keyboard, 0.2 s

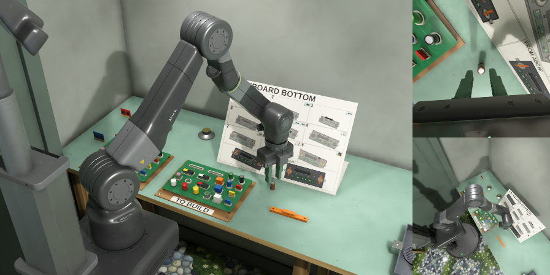R 194 988 1193, 0 100 0, 85 0 52, 29. Base. Camera 1039, -1 57 82, 100 2 0

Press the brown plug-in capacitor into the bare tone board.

> f13
